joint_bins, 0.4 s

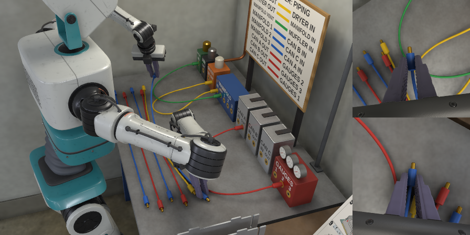R joints 88 63 -115 132 -119 95 -22, 319 -353 866, 4 -42 -91, -100 -10 0, 14. L joints 104 43 -106 120 75 -90 127, 457 228 978, 29 26 -92, 76 -65 6, 14. Torso joints 392. Base. Camera -178 -1025 1815, 40 68 -61, 86 -51 0

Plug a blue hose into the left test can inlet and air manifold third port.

141 126 127 132 141 133 129 0 128 124 128 122 128 135 119 0 128 128 128 128
